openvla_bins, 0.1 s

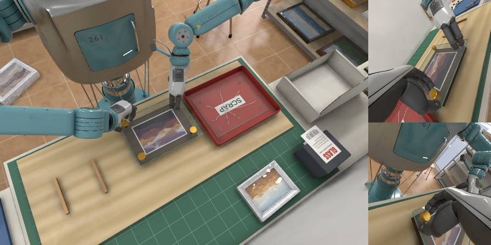R -199 2 769, -6 45 89, 50 -76 42, 34, tips 15 22 124, 24 71 125, 6 72 125. L -34 -82 822, -7 44 90, -4 -90 44, 34, tips 15 -22 124, 24 -72 126, 7 -71 126. Base. Camera 768, 6 -45 -89

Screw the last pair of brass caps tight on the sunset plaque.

128 128 128 131 110 92 91 128 128 128 128 128 128 128 128 128 128 128 128 130 111 94 92 128 128 128 128 128 128 128 128 128 128 128 128
